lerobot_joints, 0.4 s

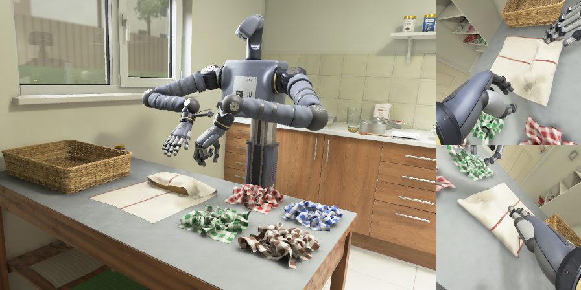R joints 60 47 -86 132 29 -79 76, 419 -110 126, -4 1 -100, 98 20 -4, 29, tips 55 104 75, 27 143 97, 4 153 102, -17 144 97, -40 123 85. L joints 61 37 -63 92 73 -72 10, 553 118 162, -26 0 -96, -74 65 20, 27, tips 15 -26 124, 24 -67 126, 6 -68 126, -10 -40 66, -22 -40 60. Torso joints 753. Base. Camera 1492 786 463, -81 -55 -21, -56 82 4
{"right_j1.pos": 59.8, "right_j2.pos": 47.3, "right_j3.pos": -86.0, "right_j4.pos": 131.8, "right_j5.pos": 29.4, "right_j6.pos": -79.1, "right_j7.pos": 75.8, "right_grip.pos": 30, "right_thumb_x.pos": 55.3, "right_thumb_y.pos": 103.9, "right_thumb_z.pos": 74.7, "right_index_x.pos": 26.6, "right_index_y.pos": 143.3, "right_index_z.pos": 96.5, "right_middle_x.pos": 4.3, "right_middle_y.pos": 153.0, "right_middle_z.pos": 101.8, "right_ring_x.pos": -17.4, "right_ring_y.pos": 144.5, "right_ring_z.pos": 97.4, "right_little_x.pos": -39.9, "right_little_y.pos": 122.7, "right_little_z.pos": 85.1, "left_j1.pos": 61.1, "left_j2.pos": 37.1, "left_j3.pos": -62.7, "left_j4.pos": 91.6, "left_j5.pos": 72.9, "left_j6.pos": -72.4, "left_j7.pos": 9.8, "left_grip.pos": 28, "left_thumb_x.pos": 14.8, "left_thumb_y.pos": -25.9, "left_thumb_z.pos": 124.3, "left_index_x.pos": 23.8, "left_index_y.pos": -67.4, "left_index_z.pos": 125.5, "left_middle_x.pos": 6.4, "left_middle_y.pos": -67.9, "left_middle_z.pos": 125.6, "left_ring_x.pos": -10.3, "left_ring_y.pos": -40.5, "left_ring_z.pos": 66.0, "left_little_x.pos": -21.6, "left_little_y.pos": -39.5, "left_little_z.pos": 59.7, "t1.pos": 752.7, "forward.pos": 0.0, "left.pos": 0.0, "turn_left.pos": 0.0}

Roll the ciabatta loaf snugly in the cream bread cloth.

{"right_j1.pos": 52.3, "right_j2.pos": 38.9, "right_j3.pos": -91.9, "right_j4.pos": 133.7, "right_j5.pos": 12.8, "right_j6.pos": -91.2, "right_j7.pos": 88.6, "right_grip.pos": 31, "right_thumb_x.pos": 55.2, "right_thumb_y.pos": 103.9, "right_thumb_z.pos": 74.7, "right_index_x.pos": 26.3, "right_index_y.pos": 143.5, "right_index_z.pos": 96.3, "right_middle_x.pos": 4.6, "right_middle_y.pos": 153.9, "right_middle_z.pos": 101.6, "right_ring_x.pos": -17.3, "right_ring_y.pos": 144.5, "right_ring_z.pos": 97.4, "right_little_x.pos": -39.5, "right_little_y.pos": 122.4, "right_little_z.pos": 85.8, "left_j1.pos": 61.0, "left_j2.pos": 37.1, "left_j3.pos": -62.8, "left_j4.pos": 91.6, "left_j5.pos": 72.8, "left_j6.pos": -72.2, "left_j7.pos": 9.7, "left_grip.pos": 28, "left_thumb_x.pos": 14.7, "left_thumb_y.pos": -25.9, "left_thumb_z.pos": 124.3, "left_index_x.pos": 23.6, "left_index_y.pos": -66.5, "left_index_z.pos": 125.0, "left_middle_x.pos": 6.5, "left_middle_y.pos": -68.4, "left_middle_z.pos": 125.9, "left_ring_x.pos": -10.3, "left_ring_y.pos": -40.6, "left_ring_z.pos": 66.0, "left_little_x.pos": -21.4, "left_little_y.pos": -39.5, "left_little_z.pos": 59.8, "t1.pos": 754.5, "forward.pos": 0.0, "left.pos": 0.0, "turn_left.pos": 0.0}
